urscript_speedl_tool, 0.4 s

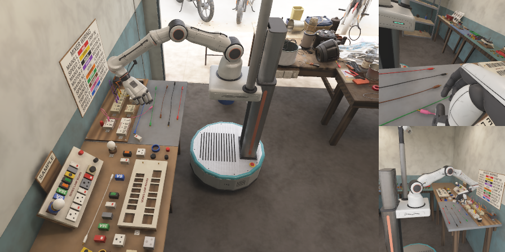R -278 1046 1272, 19 96 18, 69 -1 -73, 8, tips 24 46 155, 25 88 157, 8 61 105, -14 57 94, -30 55 84. Base. Camera 1132, 0 71 71, 100 0 0

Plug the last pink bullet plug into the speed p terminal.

speedl(in_tool([-0.017, -0.066, 0.064, -0.21, 0.11, 0.67]), a=5)
rq_move(241)
set_thumb([0.000, 0.000, 0.000])
set_index([0.000, 0.000, 0.000])
set_middle([0.000, 0.000, 0.000])
set_ring([0.000, 0.000, 0.000])
set_little([0.000, 0.000, 0.000])
set_base([0.000, 0.000, 0.000])
